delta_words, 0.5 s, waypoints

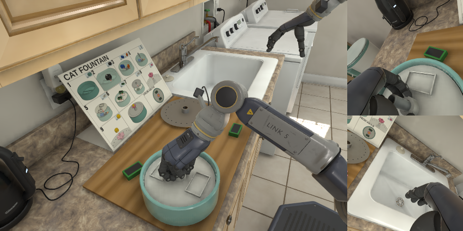R 397 296 796, 0 100 0, -77 0 64, 96, tips 15 -12 123, 21 106 124, 4 106 125, -13 107 122, -28 104 102. L -12 441 371, 0 100 1, 96 0 29, 23, tips 14 -28 124, 23 -66 125, 6 -67 124, -10 -43 56, -22 -42 51. Base. Camera 1441, -4 58 82, 100 6 0

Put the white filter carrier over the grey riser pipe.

R right 0 L down 1 tipaway 0 open 8t500504500i500495500m500495500r500500500l500500500 B500500500
